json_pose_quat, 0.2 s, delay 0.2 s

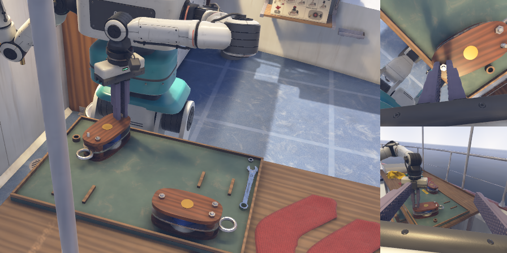R 252 -279 332, 60 80 -7, 79 -60 -7, 128. L 336 73 86, 0 0 -100, 83 -55 0, 12. Base. Camera 1278 471 770, -80 -17 -58, -26 96 8
{"right": {"position": [0.252, -0.279, 0.332], "rotation": [0.327, -0.666, -0.302, -0.598], "gripper": 0.128}, "left": {"position": [0.336, 0.073, 0.086], "rotation": [0.001, 0.882, 0.472, 0.000], "gripper": 0.012}, "base": [0.000, 0.000, 0.000]}

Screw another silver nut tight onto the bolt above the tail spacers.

{"left": {"rotation": [0.001, 0.997, 0.082, 0.000], "gripper": 0.007}}
